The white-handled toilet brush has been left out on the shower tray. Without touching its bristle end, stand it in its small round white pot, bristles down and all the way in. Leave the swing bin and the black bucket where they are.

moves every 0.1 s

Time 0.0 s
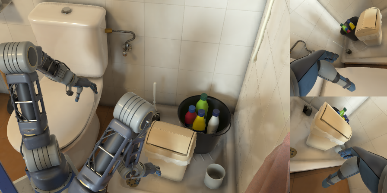C545 R501802428500600500582500558081t513490603i518589604m503590605r489590602e491675407 L429756508500600500419500442080t513510603i518411604m503411605r489410602e399650441

R500499500 L500499500
hold
Li501500500r500509501
Lm501500500r500536496
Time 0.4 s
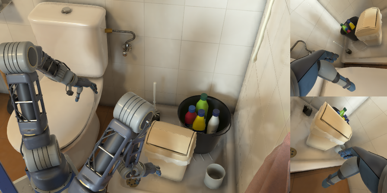C545 R501802428500600500582500558081t513490603i518589604m503590605r489590602e491675407 L429756508500600500419500442080t513510603i518411604m503411605r489410602e399650441

Li502500500m502500500r502554473
Lr502546457
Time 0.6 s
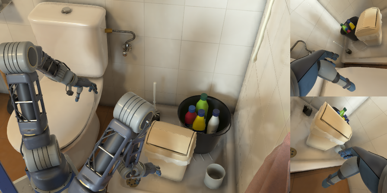C545 R501802428500600500582500558081t513490603i518589604m503590605r489590602e491675407 L429756508500600500419500442080t513510603i519411604m504411605r489444598e399650441

Lr502524461
hold
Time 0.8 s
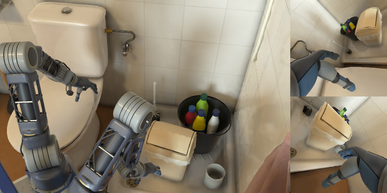C545 R501802428500600500582500558081t513490603i518589604m503590605r489590602e491675407 L429756508500600500419500442080t513510603i520411604m505411605r491466571e399650441

Lr500501493
Lt500499500i500501500m500501500r500499495
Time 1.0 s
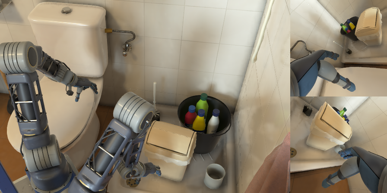C545 R501802428500600500582500558081t513490603i518589604m503590605r489590602e491675407 L429756508500600500419500442080t513511603i520411604m505411605r491467559e399650441

L504500502t500488501i500515501m500512500
L511501508500499500500
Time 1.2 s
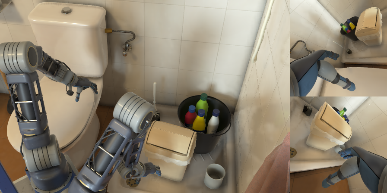C545 R501802428500600500582500558081t513490603i518589604m503590605r489590602e491675407 L429756508500600500419500442080t513510603i520412605m505411605r491467557e399650442

L521502515500498500500t500485501i500513500m500512500
L531504522500497500500t500488500m500512500
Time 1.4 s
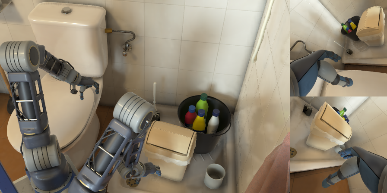C545 R501802428500600500582500558081t513490603i518589604m503590605r489590602e491675407 L432757511500600500419500441065t513500604i520424605m505421605r491466556e400651445

L538505527500497500500t500494500i500505500m500505500
L541505530500496500500t500495500i500504500m500505500
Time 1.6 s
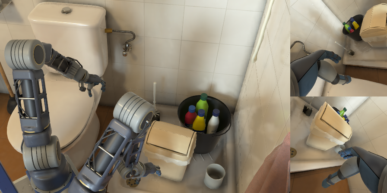C545 R501802428500600500582500558081t513490603i518589604m503590605r489590602e491675407 L440758516500600499420499439053t513493605i520427605m505427605r491466556e403653451

L542505531501496499500t500496500i500503500m500501500
L542505530501496499500t500487499i500505500m500506499r500500498
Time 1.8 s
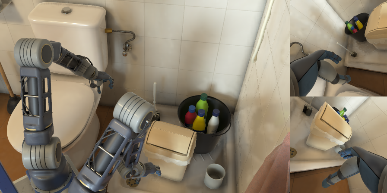C545 R501802428500600500582500558081t513490603i518589604m503590605r489590602e491675407 L451760525500600500423500436049t513491605i520430605m505429605r491466556e408657457

L542505530501496500500t500495500i500503500m500503500r500500499
L542505531501496500500t501488499i500507500m500507499r500500498e535519521
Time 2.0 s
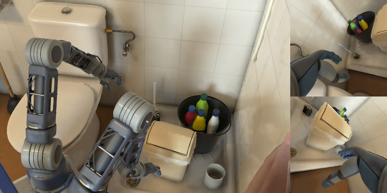C545 R501802428500600500582500558081t513490603i518589604m503590605r489590602e491675407 L461761532500600500425500434039t513484604i520433605m505432605r491466555e415660462

L542505531500496500500t500506500i500498500m500499500r500500501e536521519
L542505531500496500500
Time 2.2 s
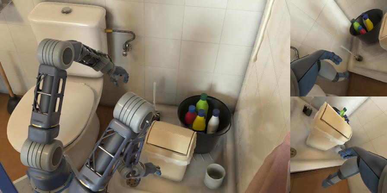C545 R501802428500600500582500558081t513490603i518589604m503590605r489590602e491675407 L470763539500600499427499432034t513481604i520435605m505434605r491466554e423665466

L542506530501496500500i500496500
L542506530501496500500
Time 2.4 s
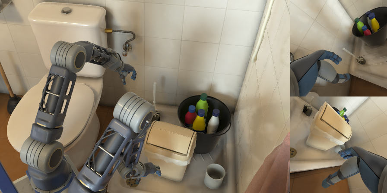C545 R501802428500600500582500558081t513490603i518589604m503590605r489590602e491675407 L479764546500600500429499430044t513488604i520432605m505432605r491466555e433670469

L542507531500495499500
L541508531500494499500
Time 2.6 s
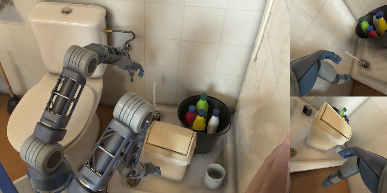C545 R501802428500600500582500558081t513490603i518589604m503590605r489590602e491675407 L488766553500600499431499427045t513490604i520432605m505431605r491466555e443678471

L539510529501494500500e534541511
L537512527501496500500e529545512
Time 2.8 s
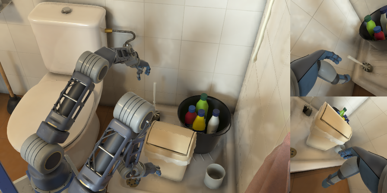C545 R501802428500600500582500558081t513490603i518589604m503590605r489590602e491675407 L497768559500600499435499424045t513490604i520432605m505431605r491466555e451687474

L532517524501497499500e526549512
L529521521
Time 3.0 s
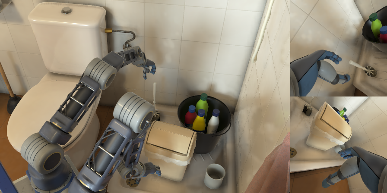C545 R501802428500600500582500558081t513490603i518589604m503590605r489590602e491675407 L504772565500600499436499423046t513490604i520432605m505431605r491466555e456698476

L521522515
L511520508
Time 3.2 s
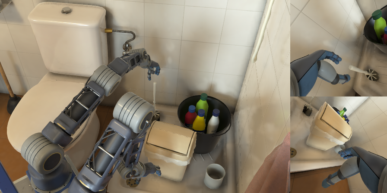C545 R501802428500600500582500558081t513490603i518589604m503590605r489590602e490675407 L510778568500600500437500423046t513490604i520432605m505431605r491466555e459708479

L505513503
L501505501
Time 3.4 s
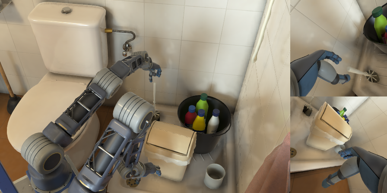C545 R501802428500600500582500558081t513490603i518589604m503590605r489590602e490675406 L511781569500600500437500423046t513490604i520432605m505431605r491466555e460712480

hold
hold
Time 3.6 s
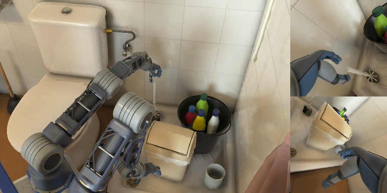C545 R501802428500600500582500558081t513490603i518589604m503590605r489590602e490675407 L511782569500600500437500423046t513490604i520432605m505431605r491466555e460712480

hold
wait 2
L499497500
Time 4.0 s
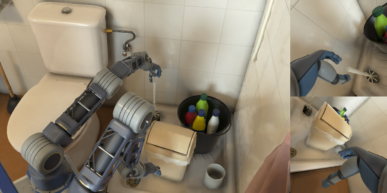C545 R501802428500600500582500558081t513490603i518589604m503590605r489590602e490675407 L511781569500600500437500423046t513490604i520432605m505431605r491466555e460712480

hold
hold
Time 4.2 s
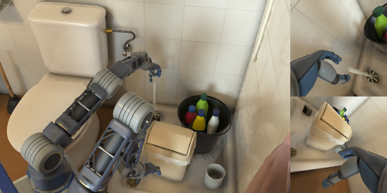C545 R501802428500600500582500558081t513490603i518589604m503590605r489590602e490675407 L511781570500600500437500423046t513490604i520432605m505431605r491466555e459712480

L500500499
L501507500
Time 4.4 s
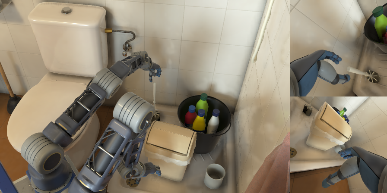C545 R501802428500600500582500558081t513490603i518589604m503590605r489590602e490675407 L511781570500600500437500423046t513490604i520432605m505431605r491466555e459712480

L502515501500501501500t500494500i500505500m500504500
L502522502
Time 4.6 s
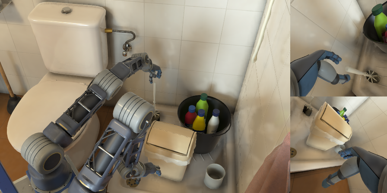C545 R501802428500600500582500558081t513490603i518589604m503590605r489590602e490675407 L511785570500600500436500423044t513489604i520432605m505432605r491466555e460715481

L502527501i500505500m500505500
L501529500t500496500i500505500m500504500
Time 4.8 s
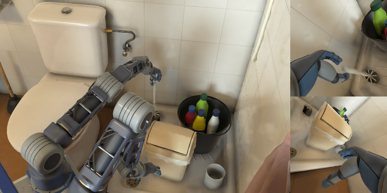C545 R501802428500600500582500558081t513490603i518589604m503590605r489590602e490675407 L512789570499600500436500423038t513485604i520436605m505434605r491466555e460719482

L500528500t500497500i500505500m500504500
L500527500t500497500i500505500m500504500
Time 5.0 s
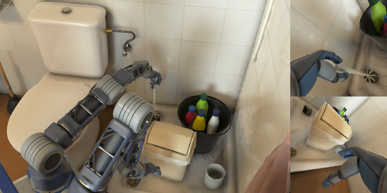C545 R501802428500600500582500558081t513490603i518589604m503590605r489590602e490675407 L512797570499600500436500423032t513483604i520439605m505437605r491466555e460724483

L500526499t500497500i500505500m500504500
L499523499t500496500i500505500m500504500
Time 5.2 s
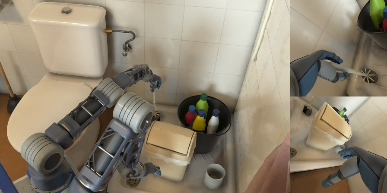C545 R501802428500600500582500558081t513490603i518589604m503590605r489590602e490675407 L512803570499600500436500423028t513482604i520442605m505440605r491466555e460728483

L500518500i500505500m500504500
L500510500t500496500i500505500m500504500
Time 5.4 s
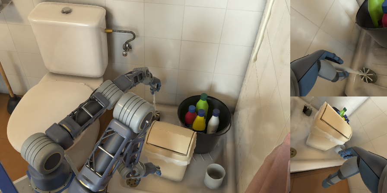C545 R501802428500600500582500558081t513490603i518589604m503590605r489590602e490675407 L512808570499600500436500423023t513479604i520445605m505442605r491466555e460732484

Lt500496500i500505500m500504500
Lt500496500i500505500m500504500
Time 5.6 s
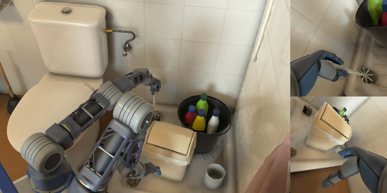C545 R501802428500600500582500558081t513490603i518589604m503590605r489590602e491675407 L512808570500600500436500423019t513478604i520448605m505445605r491466555e460733484

Lt500499500i500505500m500504500
Lt500501500i500505500m500504500
